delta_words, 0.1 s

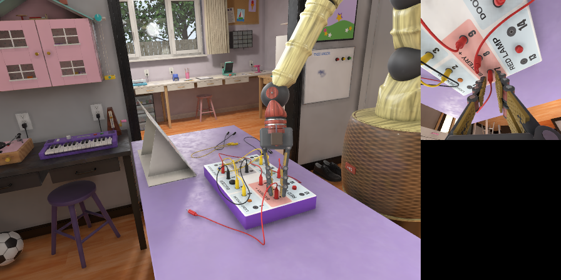R 169 406 670, -5 93 -38, 99 -2 -17, 21. Base. Camera 490, -2 34 94, 100 6 0

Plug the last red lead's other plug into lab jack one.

R up 18 away 6 tipaway 0 open 5 B500500500
